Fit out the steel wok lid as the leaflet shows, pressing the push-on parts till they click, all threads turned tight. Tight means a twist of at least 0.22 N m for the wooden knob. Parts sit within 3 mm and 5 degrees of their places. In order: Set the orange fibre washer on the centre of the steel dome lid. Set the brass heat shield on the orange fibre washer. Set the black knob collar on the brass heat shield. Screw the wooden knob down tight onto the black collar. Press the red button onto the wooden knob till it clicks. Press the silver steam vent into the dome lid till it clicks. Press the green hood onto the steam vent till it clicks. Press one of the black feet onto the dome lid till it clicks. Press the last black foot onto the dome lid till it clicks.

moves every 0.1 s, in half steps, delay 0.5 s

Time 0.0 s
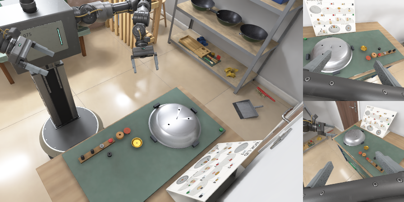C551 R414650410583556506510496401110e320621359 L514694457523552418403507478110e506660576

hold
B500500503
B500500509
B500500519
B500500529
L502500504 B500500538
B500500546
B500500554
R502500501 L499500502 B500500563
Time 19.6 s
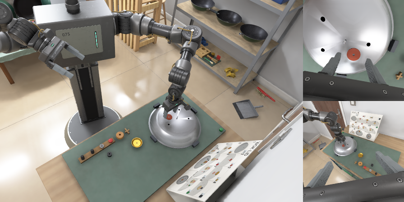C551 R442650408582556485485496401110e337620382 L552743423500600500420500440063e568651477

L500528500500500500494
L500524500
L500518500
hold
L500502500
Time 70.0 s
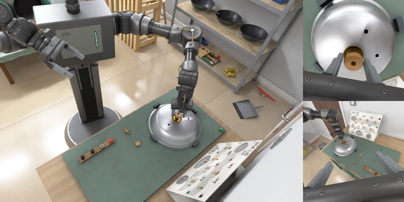C551 R442650408582556485485496401110e337620382 L563742420500600500600500505053e568651477

L500498500500500500500
L500500500500500500460
L500500500500500500460
L499500502500500500460
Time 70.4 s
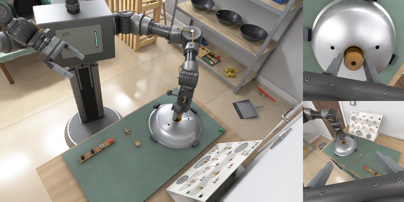C551 R442650408582556485485496401110e337620382 L563742420500600500568500573053e568652477

L499500502500500500460
L499500502500500500490
L499500502500500500490
L499500502500526500490
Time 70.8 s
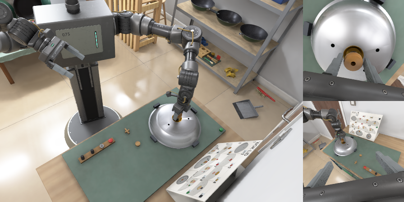C551 R442650408582556485485496401110e337620382 L563742420500600500564500577053e568651477

L499500502500568500500
L499500502500602500500
L499500502500614500500e497482498
L499500502500616500500
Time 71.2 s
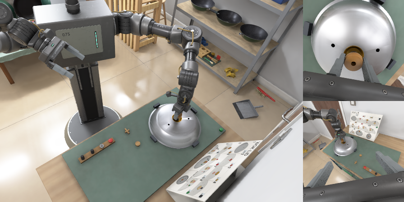C551 R442650408582556485485496401110e337620382 L563742420500600500564500577043e568651477

L499500502500616500500
L500500500500618500500e495480496
L499500502500618500500
L499500502500616500500e500494503
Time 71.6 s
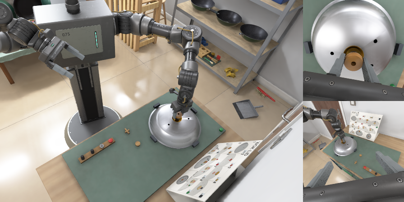C551 R442650408582556485485496401110e337620382 L563742420500600500593500537043e567650476

L499500502499614502500
L500500500499616502500e502502504
L500500500500616500500
L500500500500616500500e500500500
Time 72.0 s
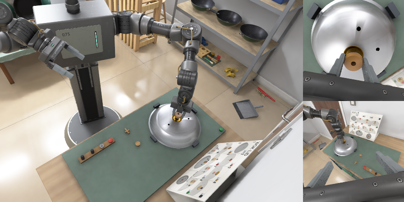C551 R442650408582556485485496401110e337620382 L563742420500600500590500457043e566647475

L500500500500616500500e502504501
L500500500500614500500
L500500500500616500500e502504501
L500500500500616500500
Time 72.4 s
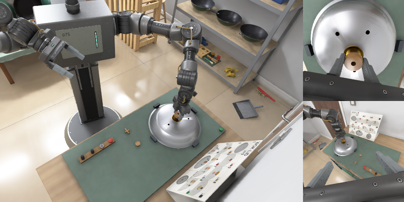C551 R442650408582556485485496401110e337620382 L563742420500600500531500405043e566646475

L500500500500616500500
L500500500499616502500e500496503
L500500500499614502500
L500500500499616502500e504506505
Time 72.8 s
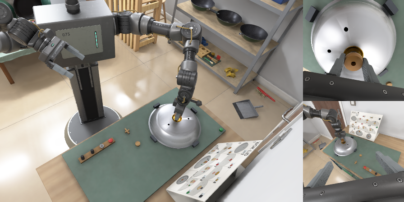C551 R442650408582556485485496401110e337620382 L563742420500600500451500413043e566646475

L500500500499618502500
L500500500499616502500e502506501
L500500500500614500500
L500500500500616500500e502504501
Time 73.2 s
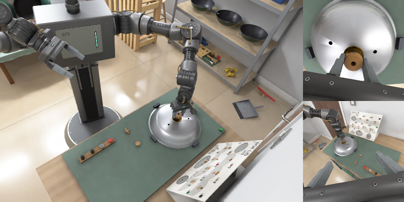C551 R442650408582556485485496401110e337620382 L563742420500600500403500475043e566645475

L500500500500616500500
L500500500500616500500
L500500500500616500500
L500500500500590500500
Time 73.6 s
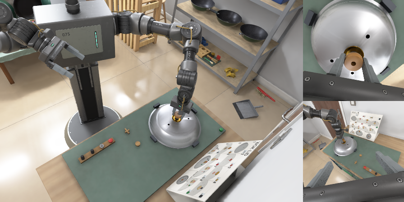C551 R442650408582556485485496401110e337620382 L563742420500600500416500554043e566646475

L500500500500548500500
hold
hold
hold
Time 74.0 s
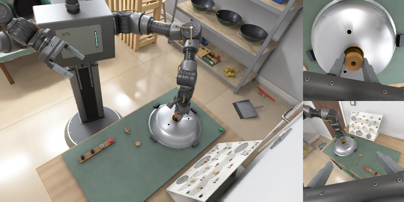C551 R442650408582556485485496401110e337620382 L563742420500600500482500598043e566645475

L500500500500500500510
hold
hold
hold
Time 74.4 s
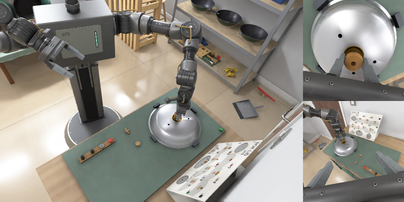C551 R442650408582556485485496401110e337620382 L563742420500600500514500599043e565643474

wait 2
L499500502500474500500
L499500502500432500500
L502500501502398501500
L501500498500386500500
L500500500500386500500
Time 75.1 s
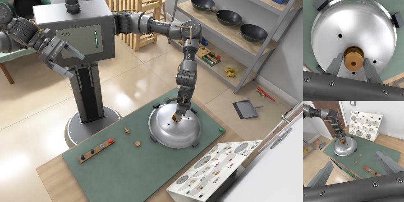C551 R442650408582556485485496401110e337620382 L563742420500600500514500599053e565643474

L499500502500384500500
L500500500500384500500
L500500500500384500500
L500500500500386500500
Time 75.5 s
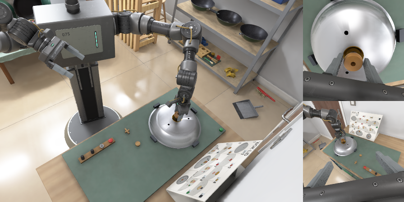C551 R442650408582556485485496401110e337620382 L563742420500600500473500596053e566646475

L500500500500386500500e500502500
L500500500500384500500
L500498500500386500500e500500500
L499500502500384500500e498494499
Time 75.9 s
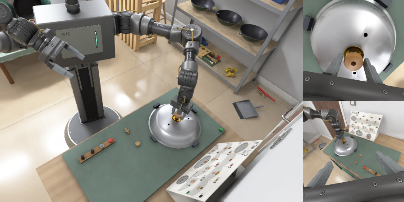C551 R442650408582556485485496401110e337620382 L563742420500600500411500546053e567650476

L499500502500386500500
L500500500500384500500e500502500
L500498500500384500500e496494495
L500500500502384501500
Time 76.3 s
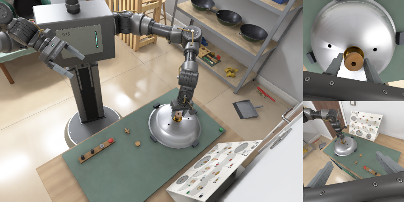C551 R442650408582556485485496401110e337620382 L563742420500600500405500467053e568652477

L500500500500384500500e500498500
L500500500500386500500
L500500500500386500500e500500500
L500500500502386501500e500496500
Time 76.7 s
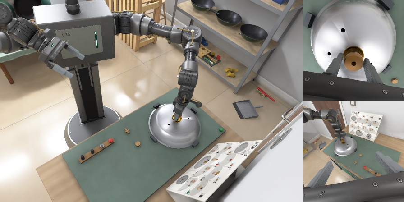C551 R442650408582556485485496401110e337620382 L563742420500600499459500409053e568652477

L500498500500384500500
L500498500500384500500e500500500
L499500502500384500500e498494499
L500500500500386500500
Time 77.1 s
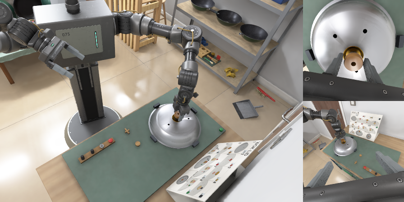C551 R442650408582556485485496401110e337620382 L563742420500600500539500408053e568651477

L500500500500384500500e500500500
L500500500502384501500e498498496
L499500502502386501500
L500500500500410500500
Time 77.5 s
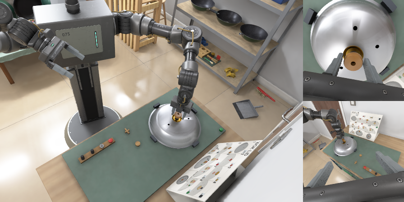C551 R442650408582556485485496401110e337620382 L563742420500600500594500466053e568652477

L500500500500452500500
hold
hold
L500500500500502500460
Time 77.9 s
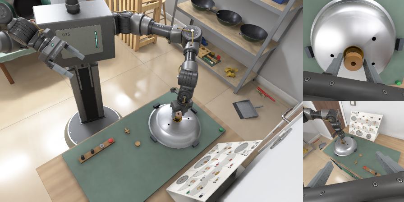C551 R442650408582556485485495401110e337620382 L563742420500600500589500545053e567651476

L500500500500500500460
L500500500500500500460
hold
L499498502500500500490
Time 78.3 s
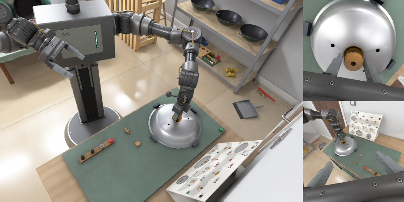C551 R442650408582556485485496401110e337620382 L563742420500600500564500577053e568653477

L499498502500500500490
L499498502500526500490
L499500502498568499500e497484498
L499500502498602499500
L499500502500612500500
L500500500500614500500
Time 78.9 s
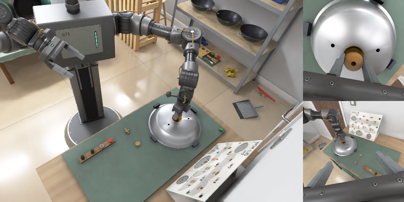C551 R442650408582556485485496401110e337620382 L563742420500600500564500577043e568653477

L500500500500616500500e497482498
L500500500500618500500
L502500501500618500500
L502500501500614500500
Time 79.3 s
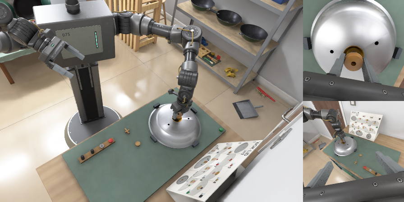C551 R442650408582556485485496401110e337620382 L563742420500600500589500545043e567650476

L502500501500614500500
L502500501500616500500e500500500
L502500501500614500500
L502500501500614500500e500502500
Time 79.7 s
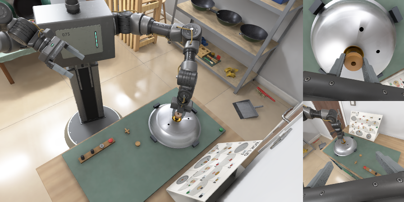C551 R442650408582556485485496401110e337620382 L563742420500600500594500466043e566647476

L500500500500616500500e502506501
L500500500500614500500
L500500500500616500500
L500500500500616500500e500500500
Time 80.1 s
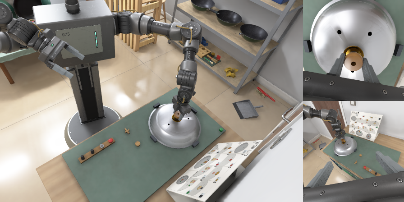C551 R442650408582556485485496401110e337620382 L563742420500600500539500408043e566646475

L500500500500616500500
L500500500500614500500e502506501
L500500500500616500500
L500500500500616500500e502504501
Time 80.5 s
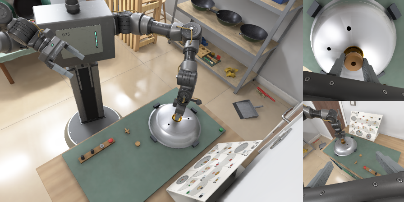C551 R442650408582556485485496401110e337620382 L563742420500600500461500408043e566646475

L500500500500616500500
L500500500500614500500e500500500
L500500500500616500500e500502500
L500500500500614500500
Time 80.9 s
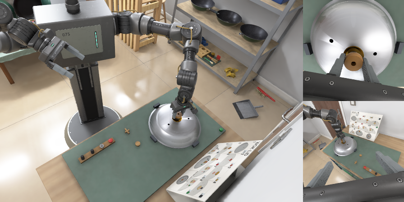C551 R442650408582556485485496401110e337620382 L563742420500600500406500466043e566646475

L500500500500616500500e500500500
L500500500500616500500
L500500500500616500500
L500500500500592500500
